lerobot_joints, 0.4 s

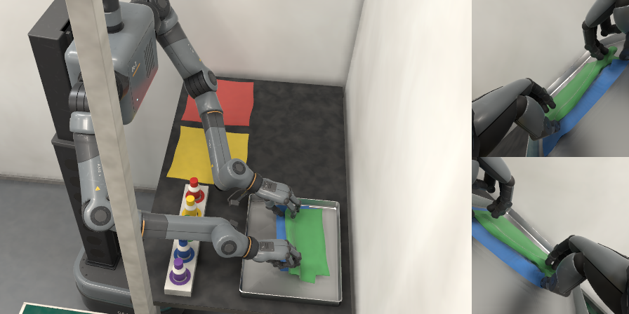R joints 5 39 -27 86 14 -14 24, 628 -297 38, 43 6 -90, 87 25 43, 26, tips 16 26 124, 25 68 125, 6 68 125, -13 40 66. L joints 36 1 -70 58 -32 -61 93, 600 -116 38, 42 5 -91, -91 4 -42, 25, tips 16 -25 123, 25 -67 125, 6 -68 124, -13 -40 66. Torso joints 741. Base. Camera 650 -1233 1492, -13 66 -74, 98 22 2
{"right_j1.pos": 5.2, "right_j2.pos": 39.0, "right_j3.pos": -26.5, "right_j4.pos": 86.2, "right_j5.pos": 13.7, "right_j6.pos": -14.4, "right_j7.pos": 23.5, "right_grip.pos": 27, "right_thumb_x.pos": 16.3, "right_thumb_y.pos": 26.0, "right_thumb_z.pos": 123.7, "right_index_x.pos": 25.4, "right_index_y.pos": 68.0, "right_index_z.pos": 124.9, "right_middle_x.pos": 5.6, "right_middle_y.pos": 68.1, "right_middle_z.pos": 124.5, "right_ring_x.pos": -13.1, "right_ring_y.pos": 39.8, "right_ring_z.pos": 66.0, "left_j1.pos": 36.0, "left_j2.pos": 0.6, "left_j3.pos": -70.3, "left_j4.pos": 57.8, "left_j5.pos": -32.2, "left_j6.pos": -60.5, "left_j7.pos": 92.8, "left_grip.pos": 26, "left_thumb_x.pos": 16.3, "left_thumb_y.pos": -25.4, "left_thumb_z.pos": 123.4, "left_index_x.pos": 25.3, "left_index_y.pos": -66.7, "left_index_z.pos": 124.8, "left_middle_x.pos": 5.6, "left_middle_y.pos": -67.9, "left_middle_z.pos": 124.1, "left_ring_x.pos": -13.1, "left_ring_y.pos": -39.6, "left_ring_z.pos": 65.7, "t1.pos": 740.7, "forward.pos": 0.0, "left.pos": 0.0, "turn_left.pos": 0.0}

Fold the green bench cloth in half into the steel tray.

{"right_j1.pos": 5.2, "right_j2.pos": 39.3, "right_j3.pos": -26.6, "right_j4.pos": 86.6, "right_j5.pos": 13.6, "right_j6.pos": -15.1, "right_j7.pos": 23.6, "right_grip.pos": 29, "right_thumb_x.pos": 16.3, "right_thumb_y.pos": 24.9, "right_thumb_z.pos": 123.8, "right_index_x.pos": 25.5, "right_index_y.pos": 68.8, "right_index_z.pos": 124.9, "right_middle_x.pos": 5.6, "right_middle_y.pos": 69.3, "right_middle_z.pos": 124.6, "right_ring_x.pos": -13.4, "right_ring_y.pos": 39.8, "right_ring_z.pos": 66.9, "left_j1.pos": 35.8, "left_j2.pos": 0.7, "left_j3.pos": -70.3, "left_j4.pos": 58.2, "left_j5.pos": -32.2, "left_j6.pos": -60.8, "left_j7.pos": 92.6, "left_grip.pos": 29, "left_thumb_x.pos": 16.3, "left_thumb_y.pos": -24.2, "left_thumb_z.pos": 123.5, "left_index_x.pos": 25.7, "left_index_y.pos": -68.8, "left_index_z.pos": 124.8, "left_middle_x.pos": 5.6, "left_middle_y.pos": -68.5, "left_middle_z.pos": 124.1, "left_ring_x.pos": -13.4, "left_ring_y.pos": -39.4, "left_ring_z.pos": 66.5, "t1.pos": 740.7, "forward.pos": 0.0, "left.pos": 0.0, "turn_left.pos": 0.0}
